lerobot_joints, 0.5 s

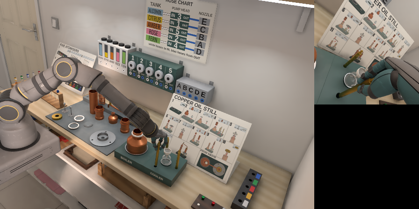R joints 39 48 -28 80 69 40 -78, 419 -440 916, 1 0 -100, 91 -42 1, 2, tips 12 31 105, 21 44 106, 5 48 105. Torso joints 572. Base. Camera -276 -867 1590, 73 48 -49, 59 -81 9
{"j1.pos": 38.7, "j2.pos": 48.4, "j3.pos": -28.2, "j4.pos": 80.1, "j5.pos": 69.5, "j6.pos": 39.7, "j7.pos": -78.0, "grip.pos": 3, "thumb_x.pos": 12.3, "thumb_y.pos": 31.5, "thumb_z.pos": 104.8, "index_x.pos": 21.1, "index_y.pos": 44.0, "index_z.pos": 105.8, "middle_x.pos": 4.8, "middle_y.pos": 48.4, "middle_z.pos": 105.0, "t1.pos": 571.8, "forward.pos": 0.0, "left.pos": 0.0, "turn_left.pos": 0.0}

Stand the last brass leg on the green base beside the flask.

{"j1.pos": 39.7, "j2.pos": 49.0, "j3.pos": -27.0, "j4.pos": 80.3, "j5.pos": 70.9, "j6.pos": 39.4, "j7.pos": -79.6, "grip.pos": 0, "thumb_x.pos": 14.9, "thumb_y.pos": 43.2, "thumb_z.pos": 100.8, "index_x.pos": 18.8, "index_y.pos": 37.3, "index_z.pos": 103.2, "middle_x.pos": 4.9, "middle_y.pos": 41.4, "middle_z.pos": 102.0, "t1.pos": 571.9, "forward.pos": 0.0, "left.pos": 0.0, "turn_left.pos": 0.0}
